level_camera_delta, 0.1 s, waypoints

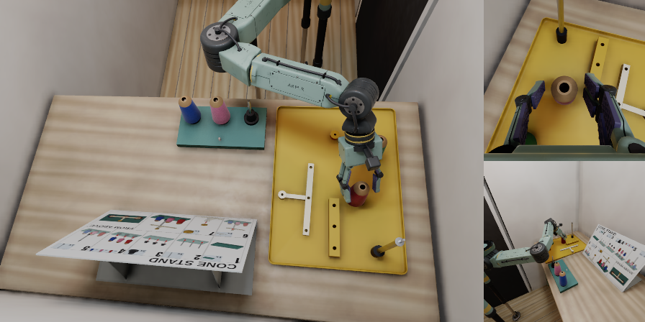R 203 854 243, 12 82 -56, -98 0 -20, 64. Base. Camera 938, -10 93 36, 99 11 0

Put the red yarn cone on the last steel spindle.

R500500500500500500500 B500500500
